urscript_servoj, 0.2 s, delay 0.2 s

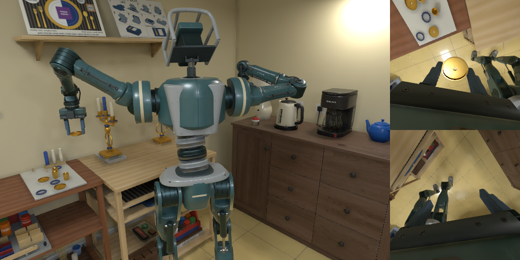R joints 114 84 -88 129 -71 108 -131, 299 -334 410, 0 0 -100, 0 -100 0, 110. L joints 25 130 -51 112 -60 62 -14, 242 547 327, 0 0 -100, -5 -100 0, 57. Torso joints 480. Base. Camera -1086 199 696, 94 -18 -28, -19 -98 -2
servoj([1.9979, 1.4641, -1.5388, 2.2568, -1.2334, 1.8859, -2.2941]) # right
rq_move(0) # right
servoj([0.4379, 2.2665, -0.8919, 1.9587, -1.0551, 1.0797, -0.2416]) # left
rq_move(122) # left
set_torso([0.480])
set_base([0.000, 0.000, 0.0000])

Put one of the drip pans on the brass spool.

servoj([1.9963, 1.4664, -1.5401, 2.2539, -1.2349, 1.8852, -2.2993]) # right
servoj([0.4353, 2.2678, -0.8875, 1.9615, -1.0563, 1.0807, -0.2370]) # left
rq_move(148) # left
set_base([0.077, -0.052, -0.1661])
